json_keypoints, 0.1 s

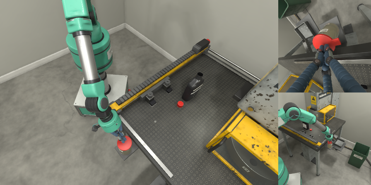R 381 -775 15, 37 -23 -90, -78 45 -44, 2. Camera 466 -1053 878, -2 58 -82, 100 7 3
{"arm": {"points": [336.5, -747.1, 123.1, 390.0, -779.4, 20.1, 372.9, -769.6, 10.5]}}

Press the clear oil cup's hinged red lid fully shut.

{"arm": {"points": [352.1, -736.0, 164.9, 411.3, -771.2, 64.9, 380.9, -757.8, 48.9]}}
